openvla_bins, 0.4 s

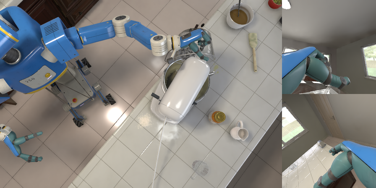R -455 234 878, 92 3 40, -5 100 5, 96, tips 15 -12 123, 21 106 124, 4 106 125. L 297 -196 815, 90 37 25, -44 66 61, 22, tips 40 0 122, 17 -36 63, 5 -38 62. Base. Camera 1229, 0 -16 -99

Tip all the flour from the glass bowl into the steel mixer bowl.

128 128 128 128 128 128 255 128 128 128 128 128 128 128 128 128 128 137 127 141 128 128 66 128 128 128 128 128 128 128 128 128 128 128 128
